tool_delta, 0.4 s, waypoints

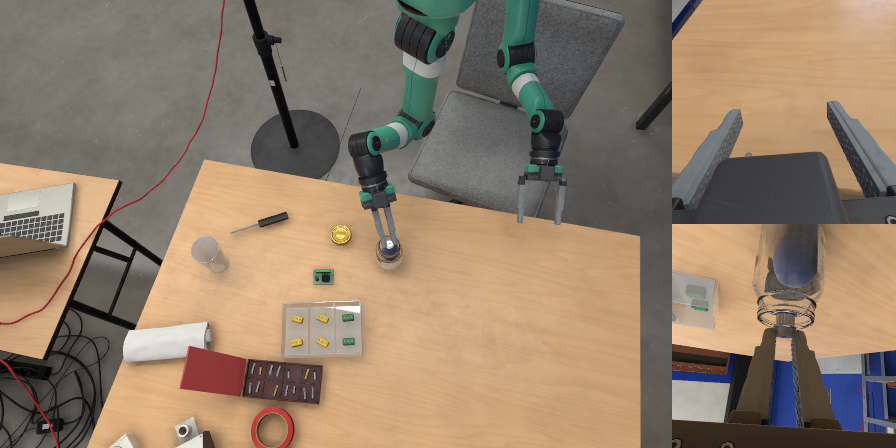R 34 1064 412, 21 64 -74, 96 0 28, 14. L 418 1110 475, -8 50 -86, -100 0 9, 80. Base. Camera 1182, -8 91 40, 100 9 0

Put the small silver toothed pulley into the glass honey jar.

R503500503500500500495 L500500500500500500500 B500500500
